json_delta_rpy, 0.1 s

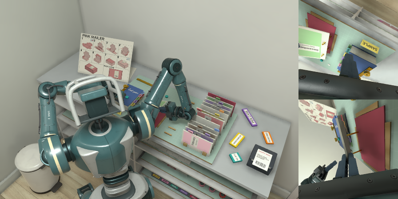R 212 -414 106, 82 46 -35, -31 -17 -94, 4. L 332 -222 147, 9 -41 -91, 76 62 -20, 0. Base. Camera -722 157 1233, 64 -34 -69, -47 -88 1

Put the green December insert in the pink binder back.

{"right": {"position": {"x": 0.0, "y": 0.1, "z": -8.9}, "rotation": {"roll": -1.3, "pitch": 2.4, "yaw": 0.2}, "grip": 0.19}}
